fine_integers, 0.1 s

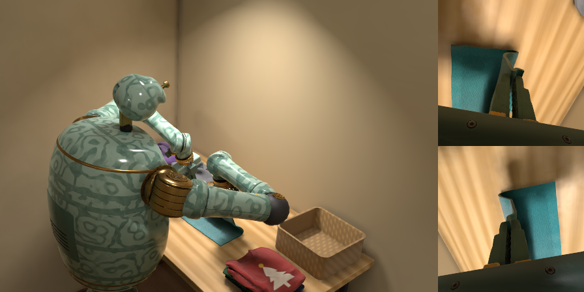R 445 -73 133, 30 1 -95, -95 -2 -30, 3. L 458 163 115, 33 0 -95, 95 0 33, 5. Base. Camera -548 -1109 1041, 60 68 -42, 76 -64 6
44465,-7268,13284,-20742,20297,-3138,313,45781,16337,11537,20412,20421,3405,544,0,0,0

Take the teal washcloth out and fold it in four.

43605,-7512,11452,-20630,19989,-3459,42,44697,16140,10073,20022,20334,3703,706,1,4,2
